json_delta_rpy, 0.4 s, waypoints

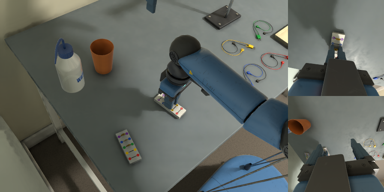R 657 45 223, 0 0 -100, 0 -100 0, 94. L 466 172 24, 0 0 -100, 9 -100 0, 14. Camera 228 581 707, 37 -43 -82, -69 -72 7

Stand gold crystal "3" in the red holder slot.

{"right": {"position": {"x": 0.1, "y": 0.0, "z": -0.1}}, "left": {"position": {"x": -0.9, "y": 3.0, "z": 15.1}, "rotation": {"roll": 0.1, "pitch": -0.1, "yaw": 0.0}, "grip": 0.12}}
